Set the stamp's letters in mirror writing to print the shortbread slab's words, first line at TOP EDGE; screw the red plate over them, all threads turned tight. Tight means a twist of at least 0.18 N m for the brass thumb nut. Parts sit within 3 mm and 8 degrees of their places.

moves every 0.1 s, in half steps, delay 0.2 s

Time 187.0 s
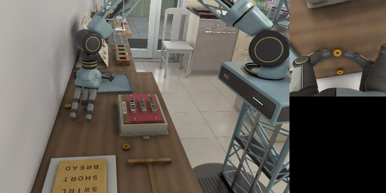C529 R450637462499600494491494401029t500472658i530625657m500525660r470625656e527494513

Rt500504499m500495500
Rt500504499m500496500
hold
Rt500499500m500499500
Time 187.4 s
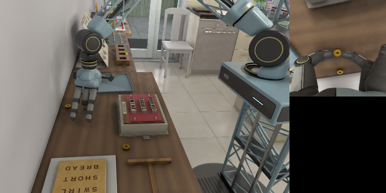C529 R450637462499600494491494401020t500476658i530625657m500519660r470625656e527494512

Rt500500499i500498502m500497498r500498502
Rt500502498i500493506m500494497r500494505
Rr500492507
Rt500504499i500493506m500494498r500492507
R502498499i500492506r500492506
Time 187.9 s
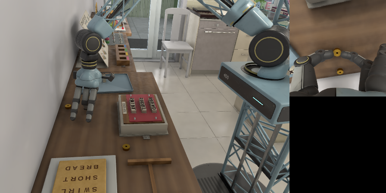C529 R450637462499600494491494401018t500477658i530621660m500518660r470622660e527494512

R502492499i500492506r500492506
R500484500t500504498i500492506r500493505
R500466500500502500500i500492505r500497502e513486506
R504442500
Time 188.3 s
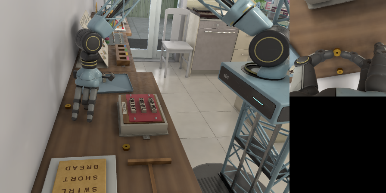C529 R450636462499600494491494401018t500477658i530612667m500518660r470610669e528494512

R521424504499510498500
R543416509499520498500i500495502
R571428513499534498500i500494503
R596450519500548500500e581412486
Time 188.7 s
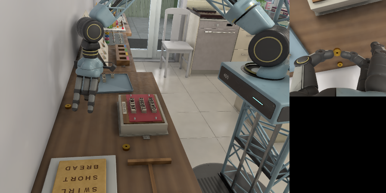C529 R453624463499600494486494401018t500477658i530605671m500518660r470605672e533487513

R612474523501556497500i500494503e582416481
R619490527501558497500e578424474
R611500522499554498500
R596504519499548498500i500497501
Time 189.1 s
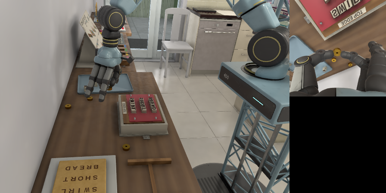C529 R473614467497600495454494412018t500477658i530598675m500518660r470605672e549469510

R569504514499534498500
R540504509499520498500
R518504503
R504502502501502497500
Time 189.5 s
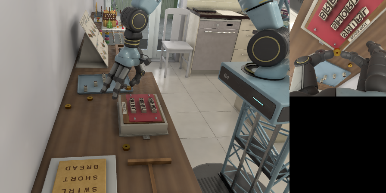C529 R491615470496600496428494430018t500477658i530594676m500518660r470605672e562457503

hold
hold
hold
hold
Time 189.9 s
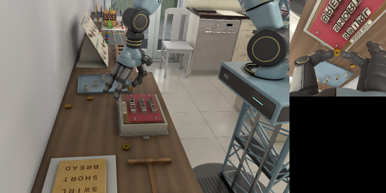C529 R492615471497600496428495431018t500477658i530594676m500518660r470605672e562457503

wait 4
R504506495
R507514491501500502500
R508520493
R503522498
R500518500
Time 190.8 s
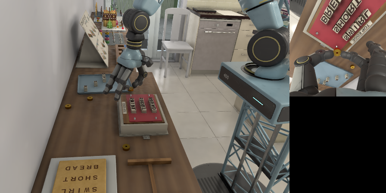C529 R492617470496600496428495431018t500477658i530594676m500518660r470605672e561457502

R498514501
R500510500
R500508500
R500506500
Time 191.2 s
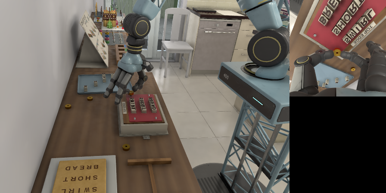C529 R493621469496600496428495431018t500477658i530594676m500518660r470605672e558459502

R500504500500502500500
R500502500500506500500
R500502500502510499500
R500502500502524496500
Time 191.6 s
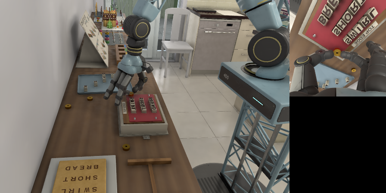C529 R493622469496600496427495431018t500477658i530594676m500518660r470605672e557459502

R500502500501540495500
R500502500503556493500e489498474
R501502502503568493500
R501502502500584493500
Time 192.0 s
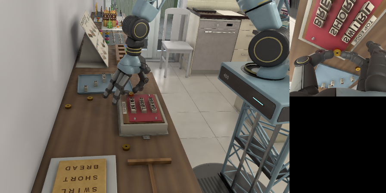C529 R493622469498600498417497444018t500477658i530594676m500518660r470605672e556459498

R501502502500594496500
R501504502500600496500
R501502502499600498500
R501502502500600500500
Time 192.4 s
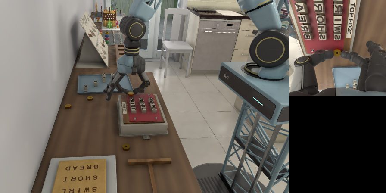C529 R493622470502600499400502499018t500477658i530594676m500518660r470605672e554458491

R501502502500596500500
R501502502500582500500e496496470
R501502502500562500500
R500502500500534500500
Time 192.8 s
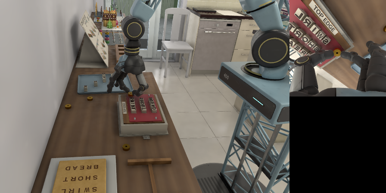C529 R493623470501600497424503565018t500477658i530595676m500518660r470605672e554456482

R500502500502512499500
hold
hold
hold
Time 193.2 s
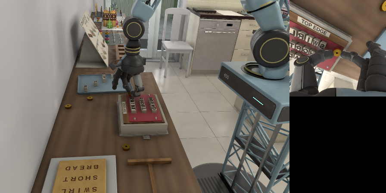C529 R493623470501600498446503584018t500477658i530595676m500518660r470605672e553455479

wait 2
Rt500502499m500497499r500501499
Rt500499500m500499500r500501500
Rm500501500
Rr500502499
Rt500498500m500502500
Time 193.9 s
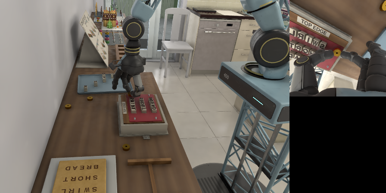C529 R493623470501600498446502584018t500476658i530595676m500518660r470603673e553455478

Rt500498500i500502499m500503500r500501500
Rt500499500r500501499
Ri500513493m500502500r500508494
R500500500497494499500t500501500i500517491r500512492
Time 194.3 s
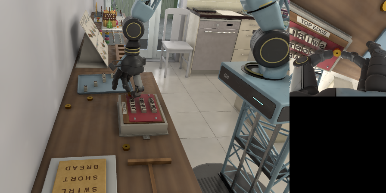C529 R493623470501600498446502584022t500475658i530595676m500520660r470606672e553455478

R500498500497484499500i500517490r500512492
R500498500500458500500i500515490m500501500r500516488
R500496496502420503500i500513490r500510492
R501496497502402503500i500510492
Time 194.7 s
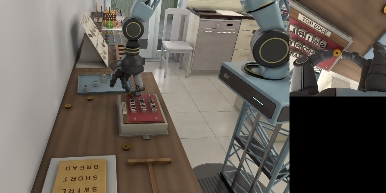C529 R493623470501600497439503579023t500475658i530612667m500521660r470614666e553455480

R500494500502408503500i500506495r500505496e509504539
R491496496502434508500
R477500488504466514500
R466504483504488519500i500501499r500502498
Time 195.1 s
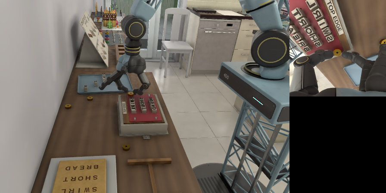C529 R492622470500600499404500527023t500476658i530623658m500522660r470623659e554456486

R462508488503496517500
R465510505502496511500
R474510523500496504500r500503497
R489510532499496503500
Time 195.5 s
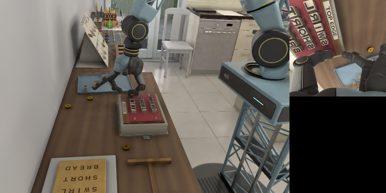C529 R486622467489599501402489516023t500476656i530624657m500522660r470623659e554455483

R507510535499496503500t500499503
R524508528499494503500t500498504
R534508514501494502500t500496504
R536508497501494502500t500495505
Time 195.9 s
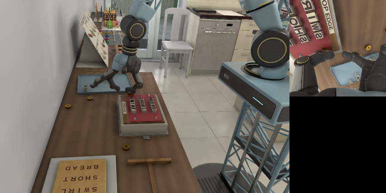C529 R485622473488599500401488512020t500479655i530625657m500522660r470622659e554456486

R530508477500496500500t500493505
R514508466500496500500t500492506
R495508461500496500500t500491506
R480508470500496500500t500491506
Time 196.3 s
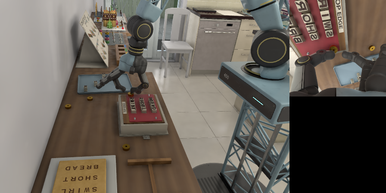C529 R490622471488599500401488508019t500480655i530625657m500522660r470622659e557454486

R469510484498496501500t500491506
R468510501499496503500
R471512518499496503500t500493506
R485512530499494503500
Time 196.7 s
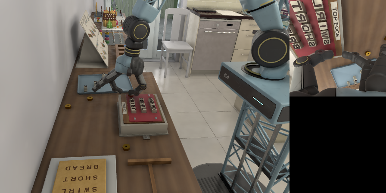C529 R486622467488599499401488503024t500475657i530625657m500522660r470622659e555455484

R502514538499494503500
R521514532501496502500
R534514517501496502500e512496512
R535512500499494503500t500493506e511494503
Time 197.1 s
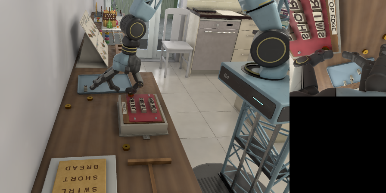C529 R484622472488599498401488499023t500476657i530625657m500522660r470622659e554457489

R532512483e505494490
R519512470500496500500
R503512463500494500500t500491506
R486512469
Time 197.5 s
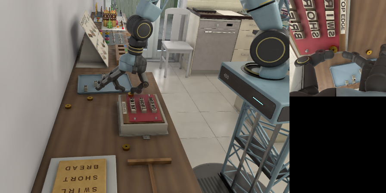C529 R490622471488599498401488495022t500477657i530625657m500522660r470622659e557455490

R471512480499496503500t500491506
R466514495499494503500
R469514514
R481514530499496503500
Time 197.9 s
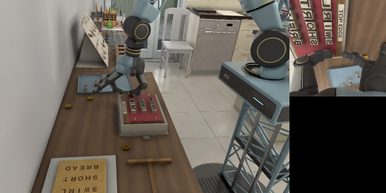C529 R486622466488599498401488489026t500473659i530625657m500522660r470622659e555456488

R498516539499494503500t500495505
R518514534499494503500
R532514523498496501500t500494505
R536514506498496501500t500494505
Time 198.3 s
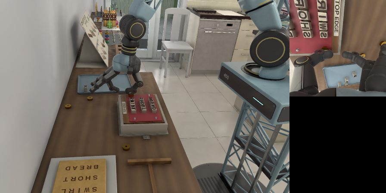C529 R484622470488599497402488486024t500475658i530625657m500522660r470622659e554458492

R534514487499494503500t500493505
R523512472499494503500t500492505
R508512463500496500500
R491512466500496500500t500491505
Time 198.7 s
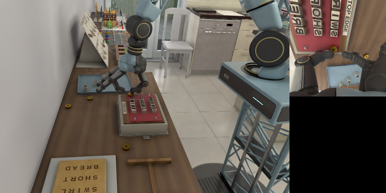C529 R490622471488599497403487482022t500477658i530625657m500522660r470622659e557456493

R476512475498496501500
R467512492499496503500
R467514511499496503500
R477514528499494503500t500496504
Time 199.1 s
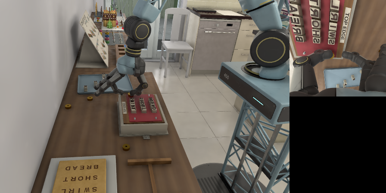C529 R488622465489599496403488478026t500473658i530625657m500522660r470622659e556456490

R493514539t500497504
R513514537499496503500
R529512525499494503500t500496505
R536512509498494501500e514496515
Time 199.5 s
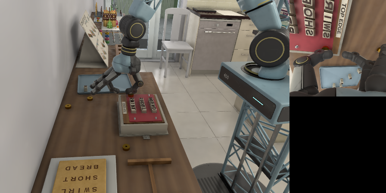C529 R484622469489599496404488474024t500475658i530625657m500522660r470622659e554458494

R535512493498494501500
R526512477498494501500
R512512465498496501500
R494512464498496501500
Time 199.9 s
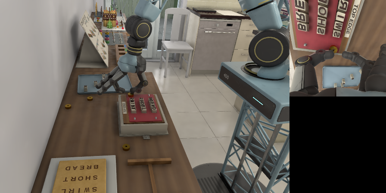C529 R490622470489599495406488469021t500478658i530625657m500522660r470622659e557457496

R478512471498496501500t500492504
R468512486498496501500
R466512506499496503500
R475514524499496503500
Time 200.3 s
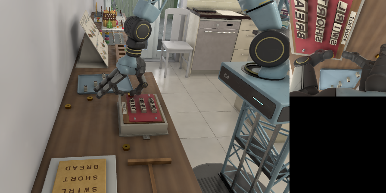C529 R488622464489599495407488465024t500475658i530625657m500522660r470622659e556457493

R489512537499494503500t500496503
R508512537498494501500t500496504
R525512529498494501500t500496504
R534510514500496500500t500496504
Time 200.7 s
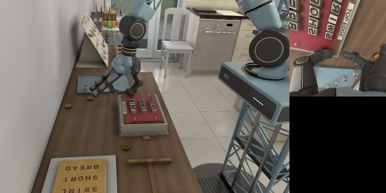C529 R484622468489599495409488461024t500475658i530625657m500522660r470622659e554459497

R537508496502496496500
R531508489501496495500t500493504
R517508490
hold
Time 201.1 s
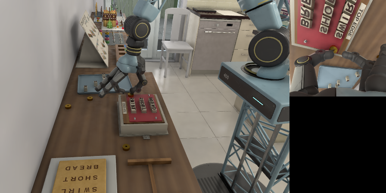C529 R490622470491599495410490457022t500477657i530625657m500522660r470622659e557458498

R504508500500502500500
Rt500494504
hold
R505506501503500493500t500491503m500502500
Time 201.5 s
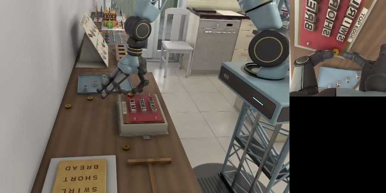C529 R491623469492600495410491457023t500476658i530625657m500522660r470622659e557458498

R508502502509494483500e481516507
R508502502509488483500
R508504502505480492500t500495502
R504504500500482500500t500503499
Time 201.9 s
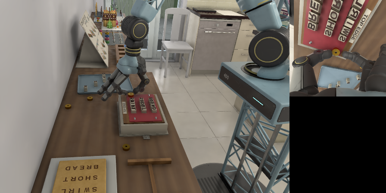C529 R492623469499600499412499453030t500470660i530625657m500524660r470623659e555459498

R502502499498490501500t500505498
Rt500505498
hold
R500500500t500502499
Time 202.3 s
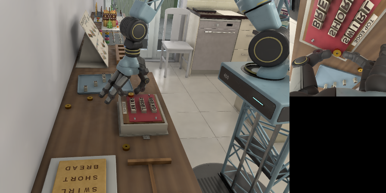C529 R493623469501600499417500445029t500472659i530625657m500524660r470623659e554461500

hold
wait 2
Rt500501500m500498500r500502498
Rt500504500m500495500
hold
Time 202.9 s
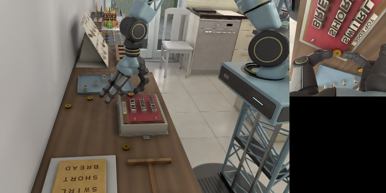C529 R493623469501600499417500445027t500473658i530625657m500524660r470623659e554461500

Rt500505500m500495500
R498502501500508500500t500504500m500495500
R498502501500518500500t500499500m500495500
R498500501500522500500t500501498m500496498
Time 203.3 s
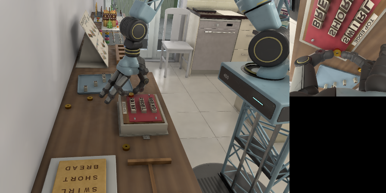C529 R493623469501600499416500445019t500477658i530625657m500519660r470622660e554461500

R500502500500522500500t500507495i500494505m500488493r500499500
R501502502500522500500t500513493i500493506m500482489r500496503
R500500500500522500500t500514492i500493506m500479487r500493506
R500500500500522500500t500515493i500492506m500477487r500494505
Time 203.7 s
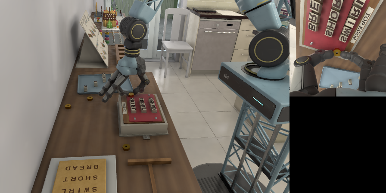C529 R493624470501600499409500459018t500477658i530622659m500518660r470619662e554460498

R500502500500522500500t500515492i500492506r500495503
R500502500500524500500i500492506r500496503
R500502500500524500500i500492505m500477486r500497502
R500502500500522500500i500492505
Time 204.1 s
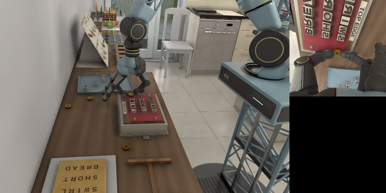C529 R493623470501600499404500473018t500477658i530613666m500518660r470609670e554459495

R500502500500522500500i500492505
R500502500500522500500i500492505
R500502500500524500500i500493504r500499501
R500502500500524500500
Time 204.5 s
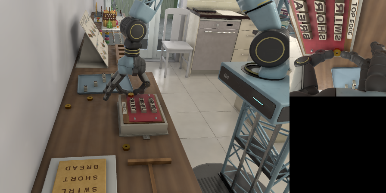C529 R493624470501600499401501489018t500477658i530604672m500518660r470608670e554458493

R500502500500522500500
R500502500500516500500i500498500r500500499
R500502500500512500500
R500502500500510500500i500498501
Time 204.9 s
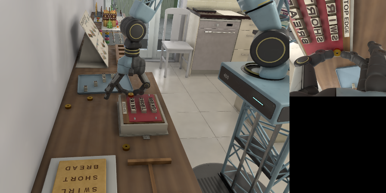C529 R493624470501600499400501504018t500477658i530598675m500518660r470606672e553458491

R500502500500508500500i500498501
R500502500500508500500
R500502500500508500500
R500502500500508500500
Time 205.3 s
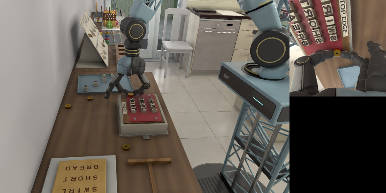C529 R493624470501600499401501510018t500477658i530596676m500518660r470602674e553458490

R502502499500508500500
R502502499500508500500
R502502499500508500500
R500502500500508500500
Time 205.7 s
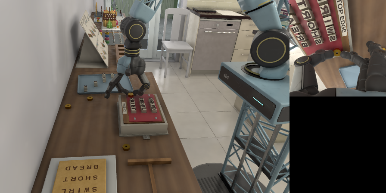C529 R493624470501600499401501516017t500477658i530595676m500518660r470602674e553457489

R500502500500510500500e500500504
R501502502500514500500
R501502502500518500500
R500502500500518500500
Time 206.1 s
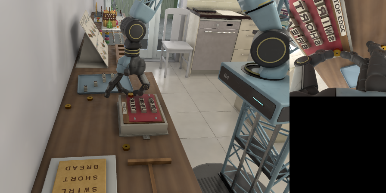C529 R493624470501600499402501522017t500477658i530595676m500518660r470602674e553457488

R500502500500512500500
R500502500500510500500
R500502500500508500500
R500502500500508500500
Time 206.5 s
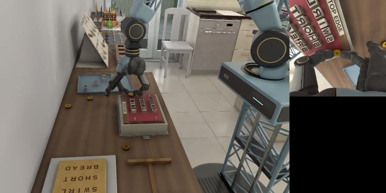C529 R493624470501600499405501532017t500477658i530595676m500517660r470602674e553457487

R500502500500510500500
R500502500500510500500
R500502500500510500500
R500502500500508500500
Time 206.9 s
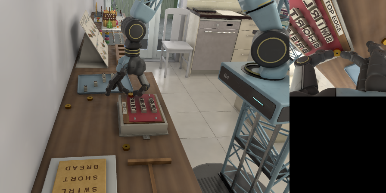C529 R493624470501600499407501536017t500477658i530595676m500518660r470602674e553457487

R500502500500508500500
R500502500500510500500
R500502500500510500500
hold
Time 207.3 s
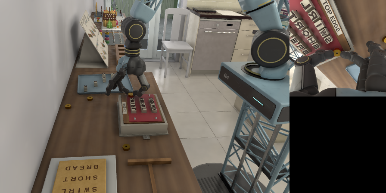C529 R493624470501600499408501540017t500477658i530595676m500518660r470602674e553457486

hold
Rt500511494m500482490r500505497
Rt500504498m500494497r500502499
Rt500499500m500500501r500501500
Rm500501500
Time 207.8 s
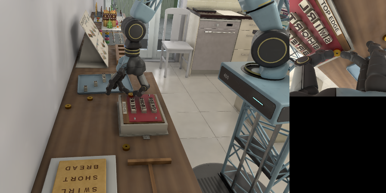C529 R493624470501600499410501543017t500477658i530595676m500518660r470602674e553457486

Rt500499500
Rt500498500m500502500r500499501
Rt500496500i500505497m500505500r500503498
Rt500494500i500513493m500509500r500510494
Rt500497500i500517491m500506500r500513491
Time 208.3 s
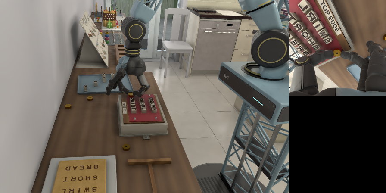C529 R493624470501600499410501544019t500476658i530595676m500518660r470603674e553457486

Ri500516490r500518487
Ri500515489
Rt500501500i500513490r500507494
Rr500505495
